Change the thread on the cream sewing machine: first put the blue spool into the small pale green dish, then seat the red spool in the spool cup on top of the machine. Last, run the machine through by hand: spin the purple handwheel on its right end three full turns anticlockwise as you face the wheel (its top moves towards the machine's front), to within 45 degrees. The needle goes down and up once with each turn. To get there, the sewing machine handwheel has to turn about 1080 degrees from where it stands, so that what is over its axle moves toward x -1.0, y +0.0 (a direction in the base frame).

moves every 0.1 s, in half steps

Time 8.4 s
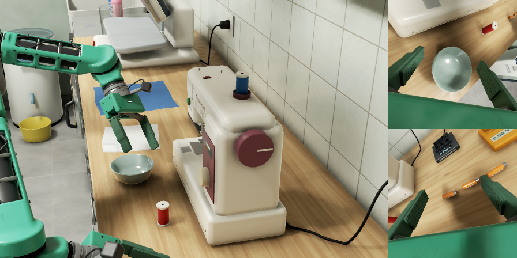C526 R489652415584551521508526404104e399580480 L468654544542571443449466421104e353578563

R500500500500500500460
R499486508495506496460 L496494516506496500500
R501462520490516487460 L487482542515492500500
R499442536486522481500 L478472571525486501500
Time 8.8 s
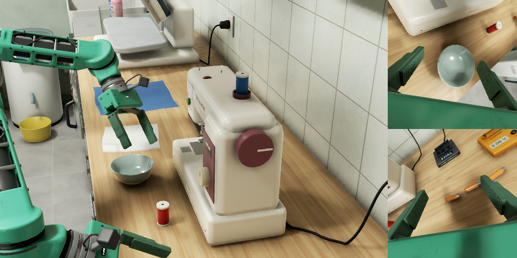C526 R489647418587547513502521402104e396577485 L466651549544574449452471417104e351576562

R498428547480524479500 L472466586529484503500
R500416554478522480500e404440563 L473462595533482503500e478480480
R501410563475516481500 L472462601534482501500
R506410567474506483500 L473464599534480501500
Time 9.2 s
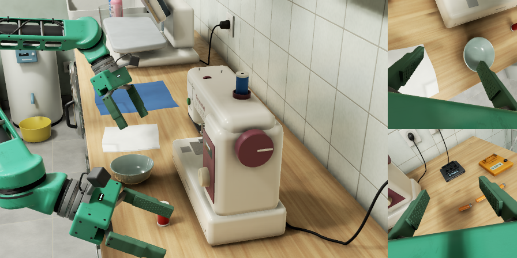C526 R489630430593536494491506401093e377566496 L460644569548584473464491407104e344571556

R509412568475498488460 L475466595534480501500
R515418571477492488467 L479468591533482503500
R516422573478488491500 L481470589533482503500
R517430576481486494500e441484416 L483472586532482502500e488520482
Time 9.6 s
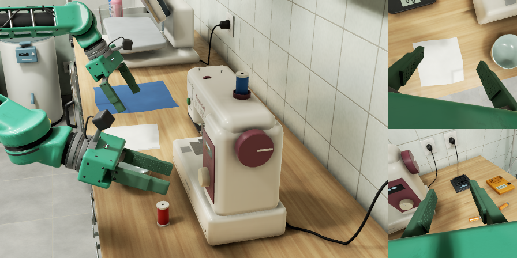C526 R492614444595530494497490401057e352556478 L456637587548588499476512404104e340567550

R518438574484486496500 L486476578530484501500
R520442573484490496500 L491476576528484500500
R521444577487490501500 L488480573529484503500
R524446579490490504500 L488482577531484504500
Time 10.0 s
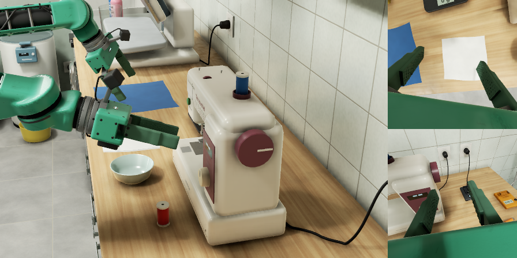C526 R495602459596529500506481402056e346554446 L453633603546586522486531406104e340569547

R530450587494492510500 L492478585533484503500
R532450588496496511500 L491480587534482501500
R536452592502500516500e604564438 L494480586534480501500e504502501
R539460591509504521500e563544478 L495482582533482503500e515518510
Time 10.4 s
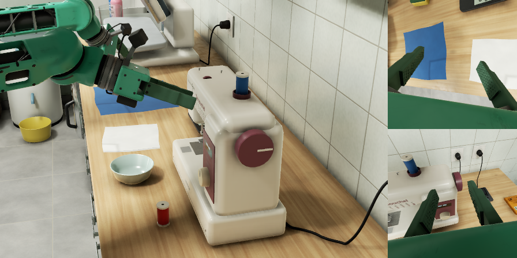C526 R501593475594535502510479403056e362562424 L452629618542580543496549413104e341570547

R542466590513506527500e613578526 L496486574529484503500e510514508
R542472584514508529500e573562527 L499488562525486501500e518520509
R540478583516506530500e610576570 L500494543516490502500e509512506
R533482567513506531500 L503494520e509508506
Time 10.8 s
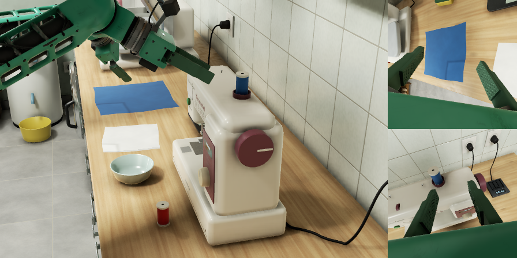C526 R510586494584554503509493401056e383575432 L451626631536571560503564423104e345574548

R529486557511502526500 L500502506e502502501
R522492543508498523500 Le500502500
R516496530507498516500
R509496514505500509500
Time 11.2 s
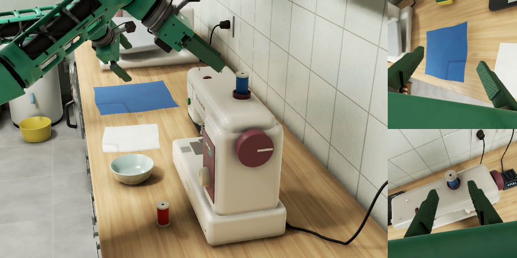C526 R515585502576564507509499400056e397580443 L451626631536571561503564423104e345574548

R501500503
hold
hold
R521518502
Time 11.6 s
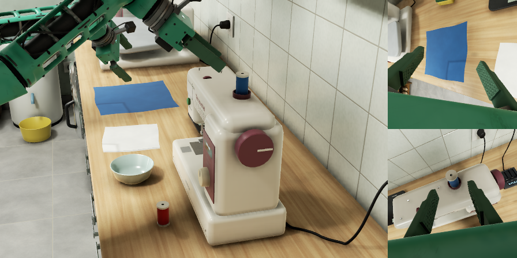C526 R515585502576565507509500400055e398580444 L451626631536571561503564423104e345574548

R542536504
R552544504
R551542503
R544536503
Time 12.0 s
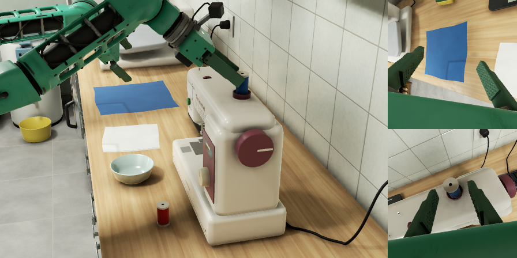C526 R525594503576565507509500400056e402582448 L451626631536571561503564423104e345574549

R533528503
R519516501
hold
hold
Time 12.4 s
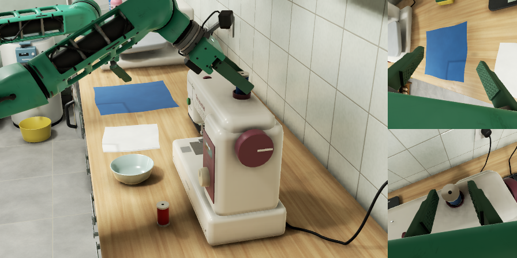C526 R529596503576565507509500400056e405583450 L451626631536571561503564423104e345574548

hold
R500500500498500499461
hold
R500500500500500500500
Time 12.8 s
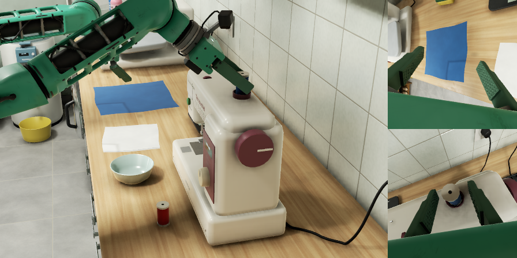C526 R529596503576565507509499400055e405583450 L451626631536571561503564423104e345574548

hold
hold
hold
hold
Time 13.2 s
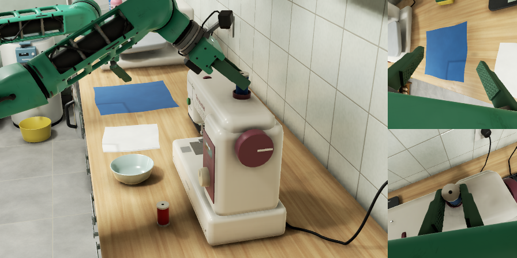C526 R529596503576565507509500400027e405583450 L451626631536571561503564423104e345574548

hold
hold
hold
R497490501
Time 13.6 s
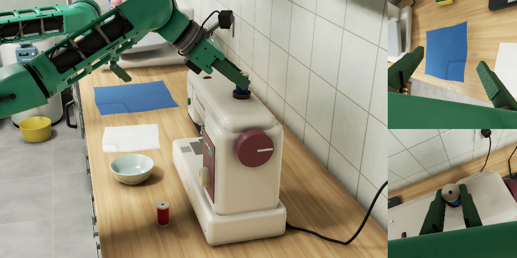C526 R529596503576565507509500400026e405583450 L451626631536571561503564423104e345574548

R496470500
R477458504500496500500
R448460507500492500500
R416476511500486500500
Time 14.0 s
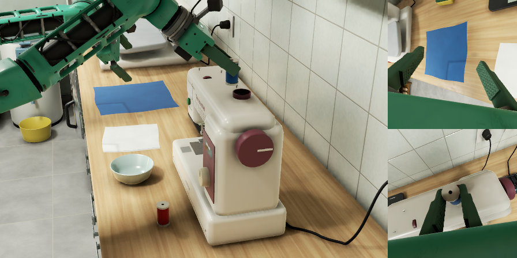C526 R524589504576565509512500401026e402582448 L451626631536571561503564423104e345574548

R398492513500484500500
R388508516500480500500
R386518521500474500500
R391534530499472502500
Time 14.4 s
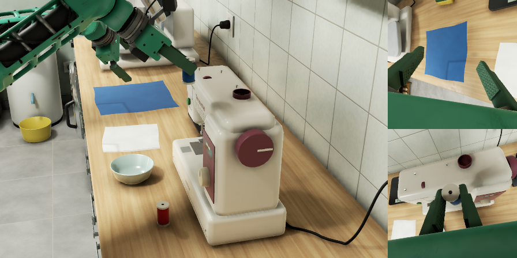C526 R499590508573564521528499404026e389577433 L451626631536571561503564423104e345574548

R402552534499472502500
R413570540500474500500
R423580542502476501500
R431588543502478501500
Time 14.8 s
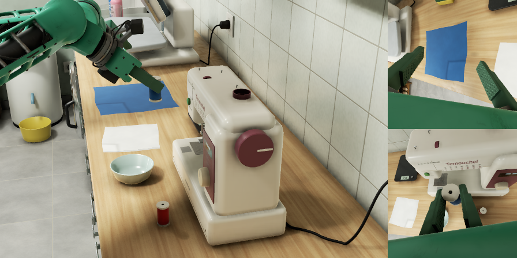C526 R481604516568565533544499410026e386571418 L451626631536571561503564423104e345574548

R437594544500480500500
R441598545500480500500
R447596546502482501500
R450596545502484501500
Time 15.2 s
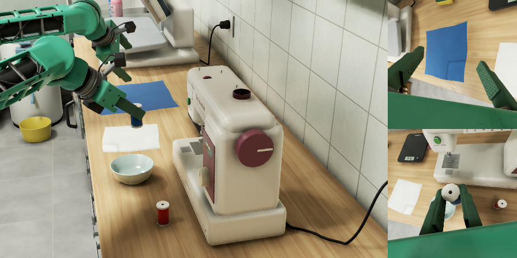C526 R470624525564565542555499417026e393572412 L451626631536571561503564423104e345574549

R455596542500484500500
R460592542499486502500
R464584537499488502500
R470570531500490500500
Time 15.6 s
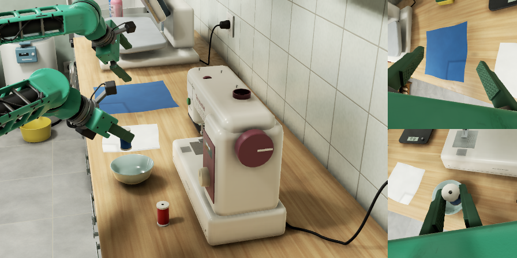C526 R462642533560565547562499422026e400576415 L451626631536571561503564423104e345574549

R475560525500490500500
R484540517502492501500
R493520508
R497504501499498502500
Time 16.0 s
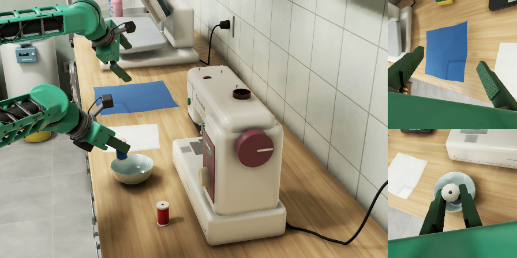C526 R459649536558565550566500425026e403578417 L451626631536571561503564423104e345574549

hold
hold
R511518511
R520536521
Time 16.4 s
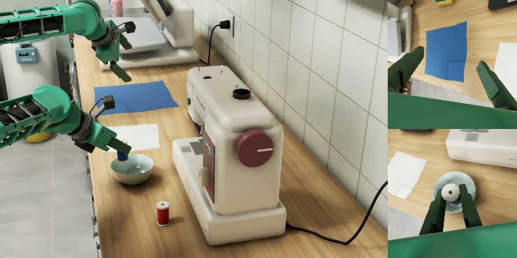C526 R460651538557565550566499425026e403579418 L451626631536571561503564423104e345574548

R523548529
R519550523502500501500
R514548514
R507540509
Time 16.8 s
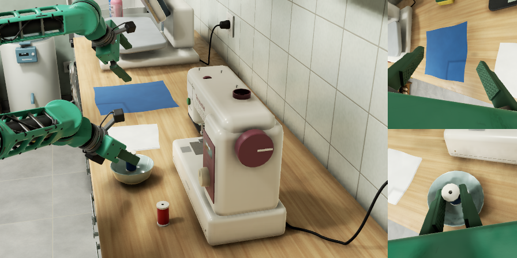C526 R464661542557565550566500425026e403583426 L451626631536571561503564423104e345574549

R504532506
R502524501
R500512500
hold
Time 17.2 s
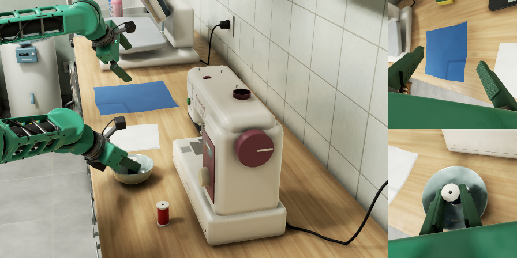C526 R464665542557565550566500425026e403584428 L451626631536571561503564423104e345574549

hold
hold
R500500500500500500517
hold
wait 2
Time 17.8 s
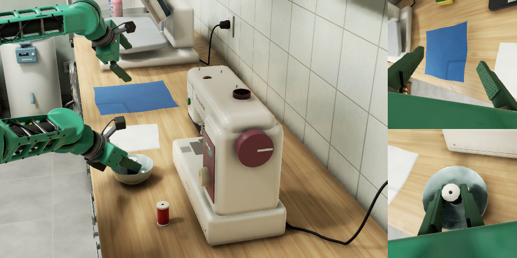C526 R464665542557565550566500425032e404584428 L451626631536571561503564423104e345574548

hold
hold
R497492497
R492476493
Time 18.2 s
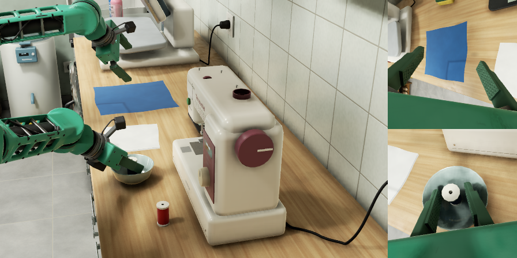C526 R464665542557565550566500425043e403584428 L451626631536571561503564423104e345574548

R485456483
R480440475
R487444456500508500500
R503462432500520500500
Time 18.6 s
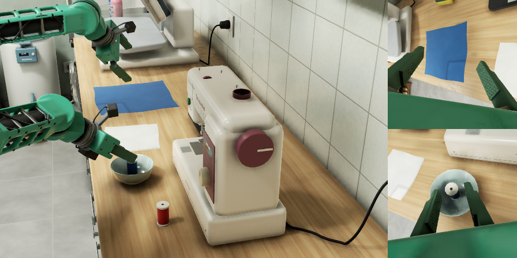C526 R461655538557565550566500425043e402580420 L451626631536571560503564423104e345574548

R519486415500530500500
R526502407500534500500
R529508406500536500500
R531508400498538499500
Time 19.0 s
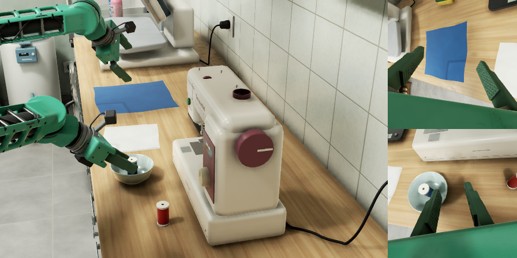C526 R465653519567565535546501411043e399575412 L451626631536571560503564423104e345574548

R529506402498536499500
R525504405497532501500
R522504414499526502500
R520502424500522500500
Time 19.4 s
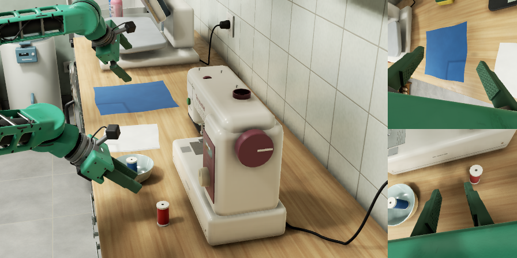C526 R470654501572566520527500404043e392571408 L451626631536571560503564423104e345574548

R516502439498518499500
R512498453499514497500
R509498467500510500500
R503500482500506500500
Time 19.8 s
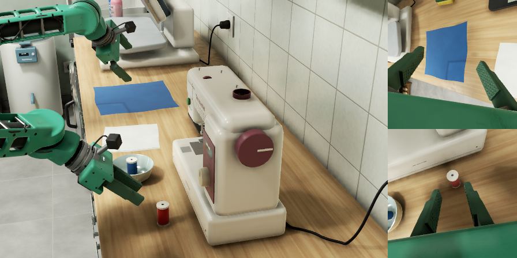C526 R473654490574566512516500401043e386569408 L451626631536571561503564423104e345574548

hold
hold
hold
R522518504500500500509
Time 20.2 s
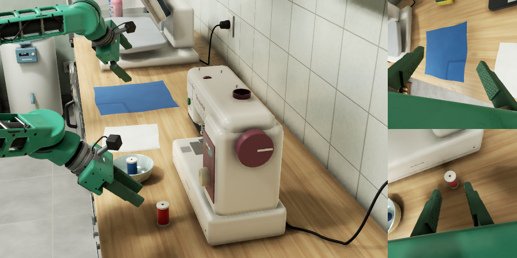C526 R473654488574566511514500401043e386569408 L451626631536571561503564423104e345574548

R541536510
R551546512
R548544510
R541538506
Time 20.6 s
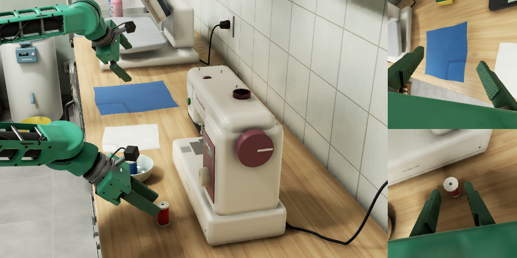C526 R483662490574566511514500401048e383575420 L451626631536571561503564423104e345574549

R532528506
R518516503
hold
hold
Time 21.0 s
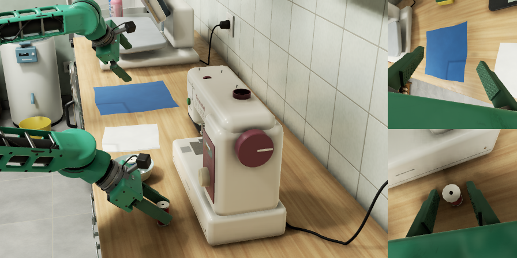C526 R487666491574566511514500401052e383578425 L451626631536571561503564423104e345574549

hold
hold
R500500500500500500465
hold
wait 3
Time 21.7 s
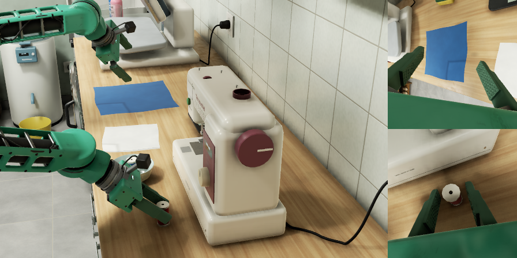C526 R487666491574566511514500401043e383578425 L451626631536571561503564423104e345574548

hold
hold
hold
hold
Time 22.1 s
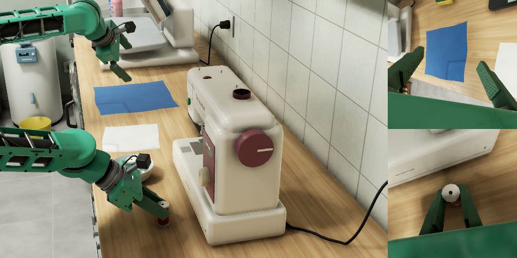C526 R487666491574566511514500401026e383578425 L451626631536571561503564423104e345574548

hold
R500490500
R500472500
R502448501
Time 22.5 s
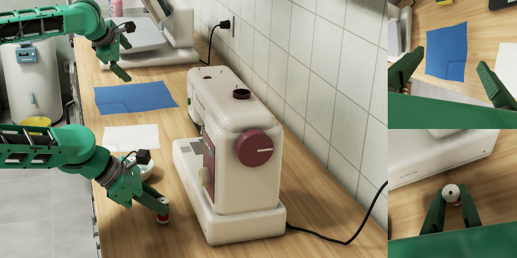C526 R487664491574566511514500401025e382577424 L451626631536571561503564423104e345574548

R502426501
R506408502
R506398502
R507392503500502500500
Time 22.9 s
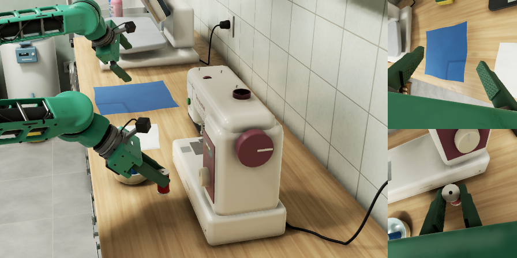C526 R488643492574566511514500401025e379573421 L451626631536571561503564423104e345574548

R509390504
R509392504
R509390504
R509390504500502500500e497504501 Le500498500
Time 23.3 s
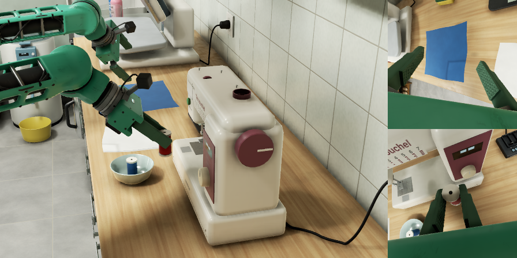C526 R489621492574566510513500401025e376569419 L451626631536571561503564423104e345574548

R515392506
R522392509
R531394508500502500500
R542402513
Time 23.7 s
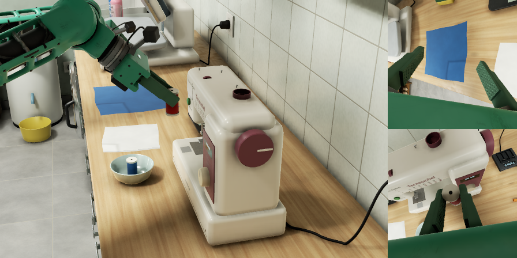C526 R494599494574566510512500401025e378572423 L451626631536571561503564423104e345574548

R558410517500502500500
R575428522500504500500
R589454525
R595478527
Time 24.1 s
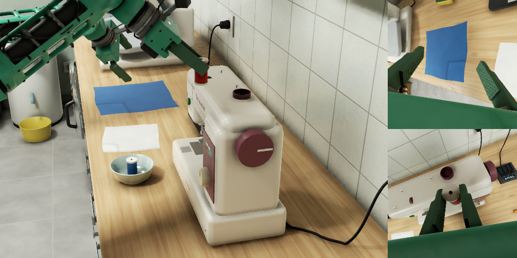C526 R510586498574566508511501401025e391580439 L451626631536571561503564423104e345574549

R593490526
R583500525498502499500
R569510521
R551520514
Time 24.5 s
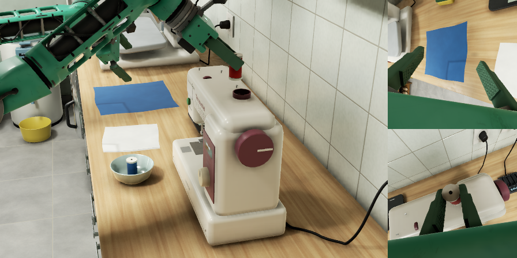C526 R525586503574566507510500400025e406583451 L451626631536571561503564423104e345574549

R529530507
R512528503
R504516501
R500504500
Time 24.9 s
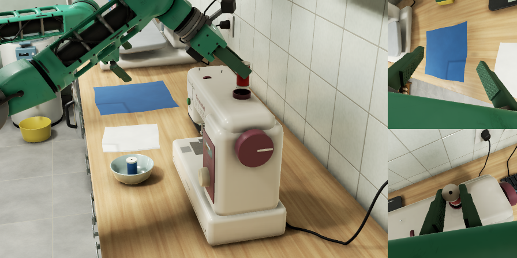C526 R529591504575566507510500400025e408584452 L451626631536571561503564423104e345574549

hold
hold
R500502500
R500506500
R498510499503500499500
